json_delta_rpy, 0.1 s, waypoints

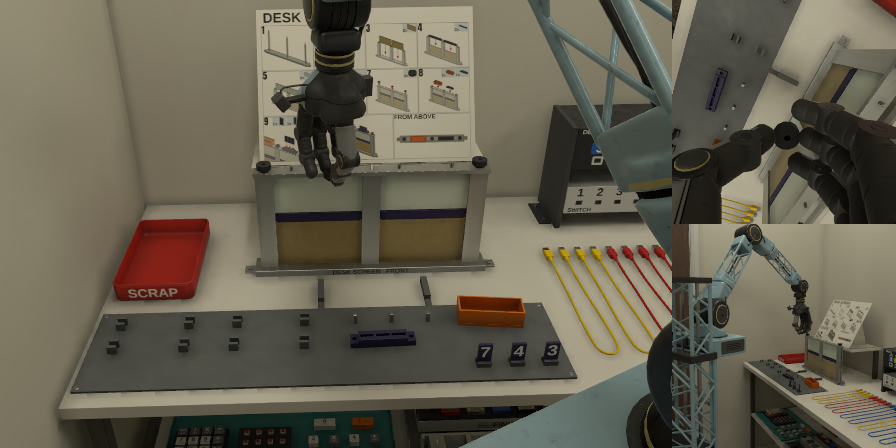R 767 6 276, 9 -1 -100, 100 -3 9, 22, tips 0 -21 175, 30 15 176, 0 25 179, -30 16 177. Base. Camera -116 449 761, 76 -39 -52, -46 -89 -1

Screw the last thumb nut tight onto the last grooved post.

{"arm": {"position": {"x": 34.7, "y": -85.4, "z": 0.0}, "rotation": {"roll": 0.2, "pitch": -1.0, "yaw": -16.6}, "grip": 0.05, "thumb": {"thumb_x": 0.0, "thumb_y": 5.4, "thumb_z": -2.0}, "index": {"index_x": 0.0, "index_y": 0.5, "index_z": -0.1}, "middle": {"middle_x": 0.0, "middle_y": -10.2, "middle_z": -3.1}, "ring": {"ring_x": 0.0, "ring_y": 0.3, "ring_z": -0.7}}, "base": {"forward": -0.1, "left": 0.0, "turn_left": -0.1}}
